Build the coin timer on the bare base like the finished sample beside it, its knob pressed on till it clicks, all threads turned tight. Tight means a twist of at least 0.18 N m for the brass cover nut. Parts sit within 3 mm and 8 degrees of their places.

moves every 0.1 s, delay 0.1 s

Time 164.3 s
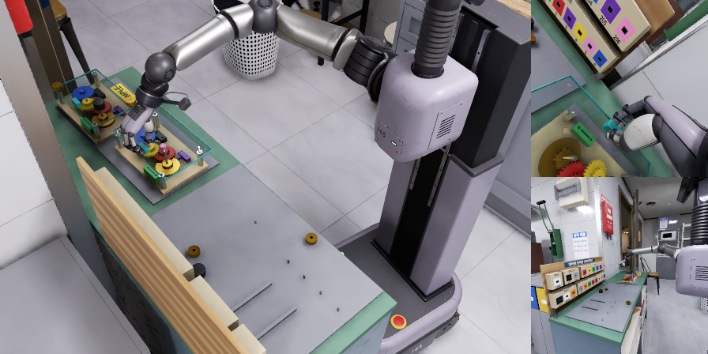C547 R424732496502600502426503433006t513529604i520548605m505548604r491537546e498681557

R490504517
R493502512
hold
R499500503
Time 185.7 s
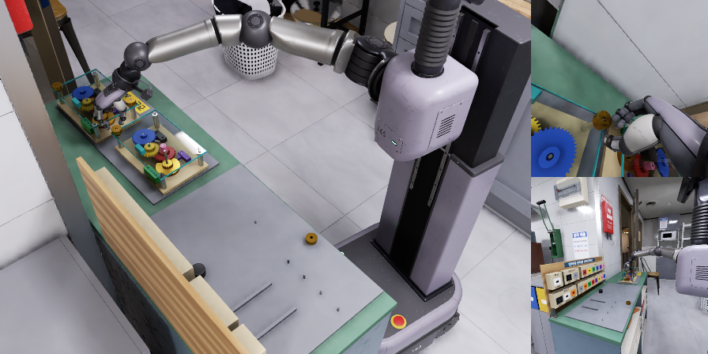C547 R400740525500600500405500469021t512522604i520556605m505555605r491534555e494686548

R519498468t504503500
R523498481t509508500
R519499501t506508499
R509500521t502502500
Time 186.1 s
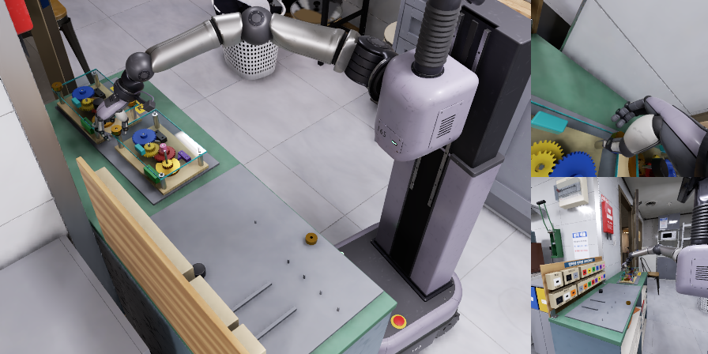C547 R403740515500600500405500469024t512520605i520557605m505556606r491534555e494681548

R499499534t499500500
R493500540m500499499
R488500536m499494498
R483500522m499491497
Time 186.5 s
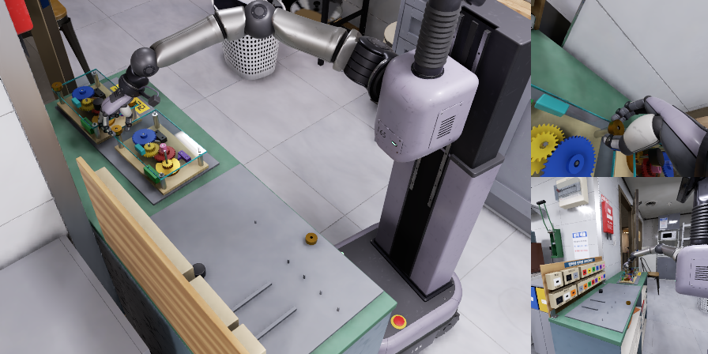C547 R404740521499600499405499468027t513522604i521560606m506563607r491534555e496681553

R484500498i498491499m500497499
R490499475i500496500
R500500463i500499500m500501501
R511499461
